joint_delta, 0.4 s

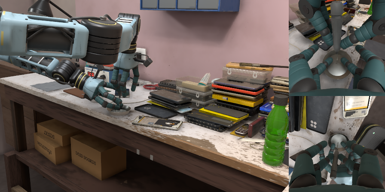R joints 82 25 -78 67 -96 88 21, 588 -118 799, 4 15 -99, -94 -33 -9, 44, tips 19 -30 131, 19 30 131, -19 9 129, -19 -14 131. L joints 67 23 -92 84 -143 15 -54, 584 -99 753, 52 -74 -42, -82 -57 0, 87, tips 19 52 131, 19 -51 131, -19 -18 131, -19 18 131. Torso joints 540. Camera -100 -897 1070, 68 68 -27, 71 -71 1

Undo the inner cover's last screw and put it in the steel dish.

R496523501536501502513501i500500500m500485493r500518492 L500500500500500500500499t500500500i500500500m500500499r500500499
